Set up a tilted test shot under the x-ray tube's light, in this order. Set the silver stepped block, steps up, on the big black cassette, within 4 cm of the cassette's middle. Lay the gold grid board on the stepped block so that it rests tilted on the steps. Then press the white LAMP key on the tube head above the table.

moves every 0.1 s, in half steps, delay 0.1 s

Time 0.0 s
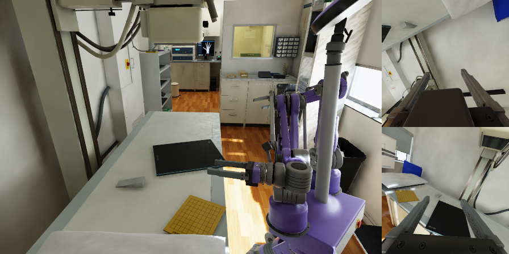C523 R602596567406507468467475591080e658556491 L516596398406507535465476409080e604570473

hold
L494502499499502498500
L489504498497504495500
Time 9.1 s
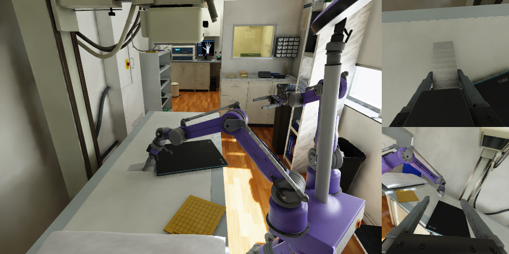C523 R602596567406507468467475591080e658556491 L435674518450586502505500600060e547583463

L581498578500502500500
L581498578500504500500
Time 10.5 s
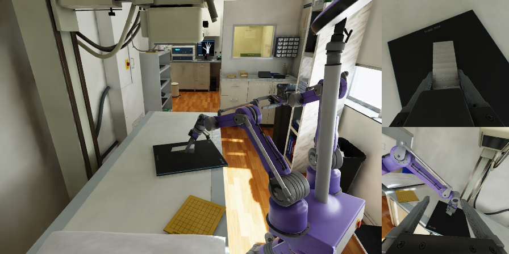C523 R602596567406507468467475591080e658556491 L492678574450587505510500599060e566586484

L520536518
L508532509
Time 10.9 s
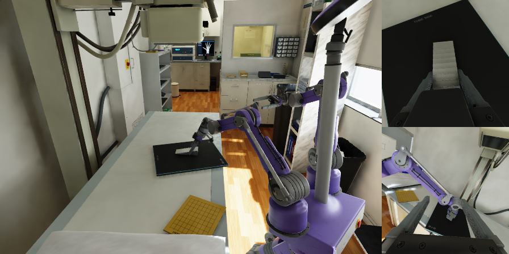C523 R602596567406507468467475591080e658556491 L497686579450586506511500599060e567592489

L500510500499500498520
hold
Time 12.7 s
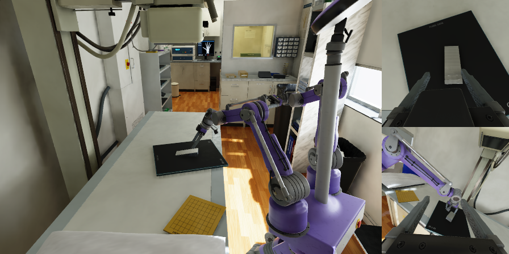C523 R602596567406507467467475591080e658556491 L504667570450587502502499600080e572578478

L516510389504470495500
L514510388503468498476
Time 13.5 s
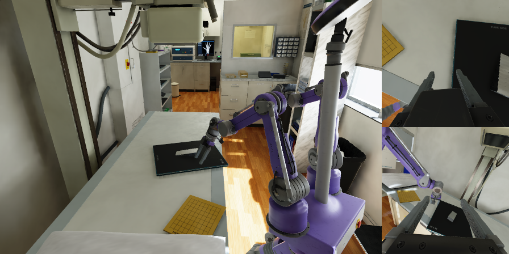C523 R600598564407509465464477591080e658556489 L511671520458590487456493590056e580561452

R437546434489486481500 L517510388503468498500
R430550427489486481500 L517512388503468498500
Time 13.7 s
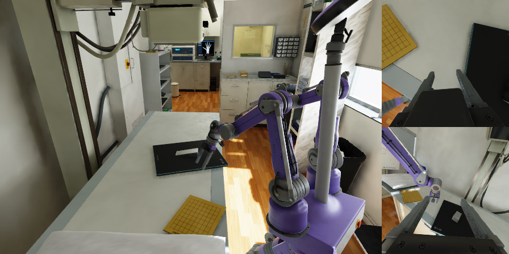C523 R595601560408512462460481590080e659556488 L512672511459590484448492585056e581560449

R429552425491486480500 L516512389504468499500
R429552425492484479500 L516510389504468499500
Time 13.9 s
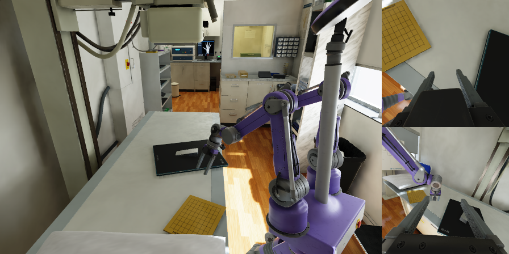C523 R588607552411517457455488588080e659556486 L514673499462591481439491578056e584558443

R429552425492484479500 L517510388504470499500
R429552425494486477500 L517512388504470499500
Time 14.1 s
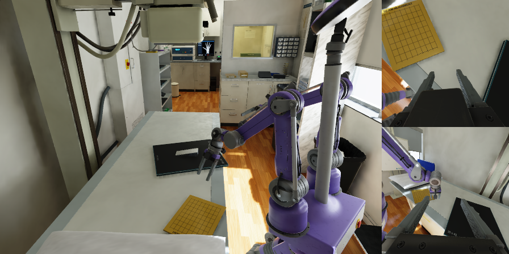C523 R578614542417523449447496585080e660556486 L516675484465591478428489568056e589556436

R429552425497486478500 L516510389504468499500
R429552425497486478476 L516510389504468499500
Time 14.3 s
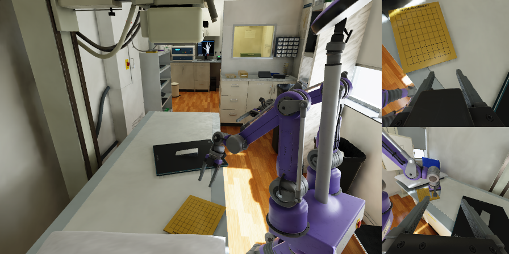C523 R572618536420527446444501583080e661556486 L517676475467591477423488562056e591556433

R427552427498488480500 L517510391503468501500
R427552427501488480500 L517512391503468501500
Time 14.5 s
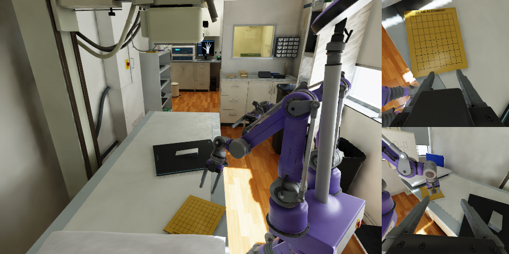C523 R563625526427534440439508579076e659556489 L519677460471592474414487550056e598556429

R428550428502488482500 L516510389503468501500
R428552428502488482500 L517510391503470501500
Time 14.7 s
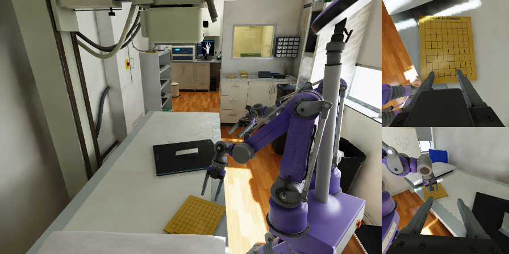C523 R557629520431538438437511577056e658556491 L521678452473592473410486542056e600556428

R428552428505488482500 L516510401503472501500
R428552428505488482500 L512508416503476501500
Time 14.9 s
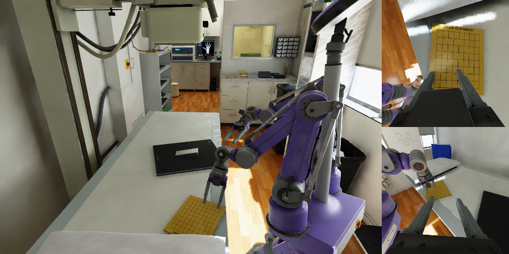C523 R549634512437542435434515574056e655557494 L523679440476593471406486531056e605556427

R428552428506488484500 L508506441503482501500
R428552428507490485500 L505504462500490500500
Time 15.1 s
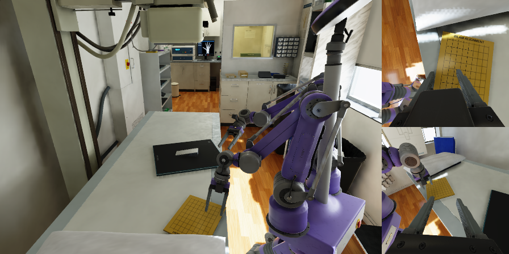C523 R542640504443548433432518571056e650558497 L524680431479593471404485522056e608556429

R429550430508490487500 L502500482
R429550430508488487500 L501500494500498500500
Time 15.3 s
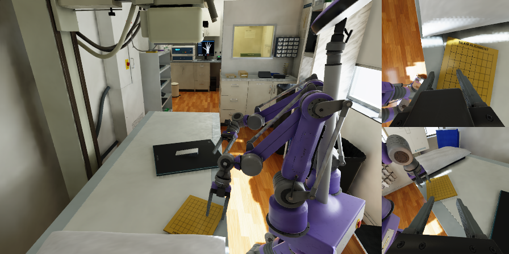C523 R534645496448552432430520569056e643560499 L525681426480594471403485518056e609556430

R428550431509488489500 L500500500
R427550429510490490500
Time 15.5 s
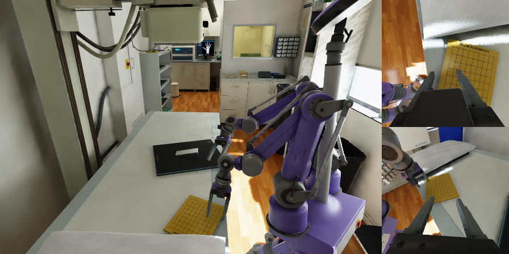C523 R526651489454556432428522566056e636563500 L525680426480594470403485517056e609556430

R427550429511490492500
R429550430511490492500
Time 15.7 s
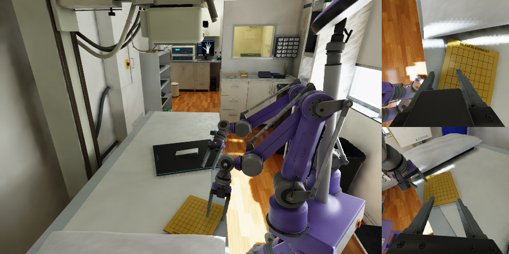C523 R518656481459561432426522564056e628567500 L525681426480594471403485517056e609556430

R429550430511490495500
R428550431511492495500
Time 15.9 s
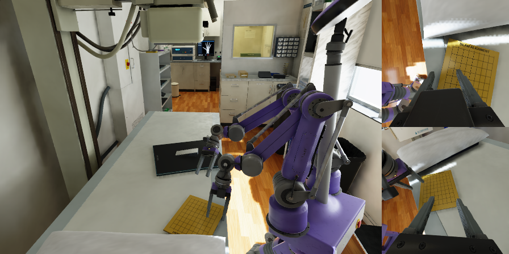C523 R509663472465565433424521561056e616573498 L525680426480593470403485517056e609556430

R427550429512492496500
R428550431512490499500
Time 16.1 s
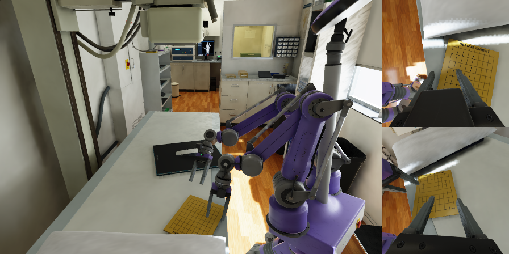C523 R501668464468569435422520560056e609579495 L525680426480593470403485517056e609556430

R434546436512490499500
R442540445510492500500
